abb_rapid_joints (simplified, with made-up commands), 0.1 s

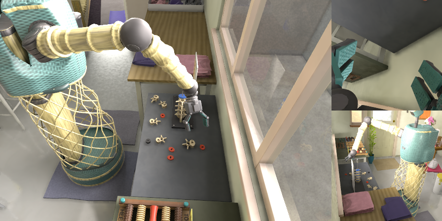R joints 113 32 19 92 79 62 -36, 779 -512 247, 7 -65 -76, 99 11 0, 97. Torso joints 814. Base. Camera 462 -1223 1171, 13 68 -72, 98 -19 0
MoveAbsJ [112.9,31.9,19.0,92.3,79.3,62.4,-36.1], v10, fine, tool0;
g_MoveTo 97.5;
Set_torso [813.7];
Set_base [0.0,0.0,0.0];

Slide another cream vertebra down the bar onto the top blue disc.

MoveAbsJ [109.3,30.8,20.9,87.7,85.5,65.6,-32.8], v200, fine, tool0;
